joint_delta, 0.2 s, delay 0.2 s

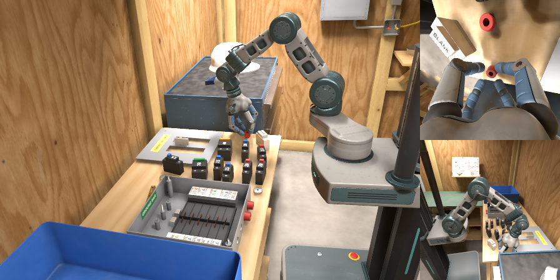R joints 68 -53 30 105 6 62 31, 421 -255 42, -29 3 -96, 59 -78 -21, 37, tips 0 -28 157, 28 0 157, 0 28 157, -28 0 157. Torso joints 565. Base. Camera 331 1069 704, 17 -87 -47, -99 -16 -6

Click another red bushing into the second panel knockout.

R500501512507496480503482t500507499i493500499m500493499r507500499 B500500500
